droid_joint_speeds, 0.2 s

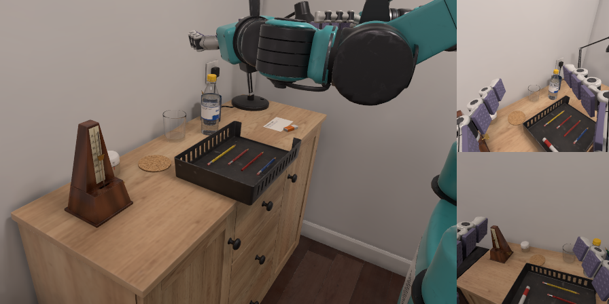R joints 37 -19 124 85 60 109, 467 -228 445, 92 39 -7, 36 -89 -29, 116. L joints 11 -7 127 84 51 108, 537 77 448, 77 -64 -9, -61 -76 24, 88. Torso joints 168. Camera 174 667 562, 43 -77 -46, -86 -51 6

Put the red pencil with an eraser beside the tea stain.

[0.00, 0.00, 0.00, 0.00, 0.00, 0.00, 0.00, -0.32, 0.36, 0.17, -0.50, 0.02, 0.08, 0.58, 0.000]
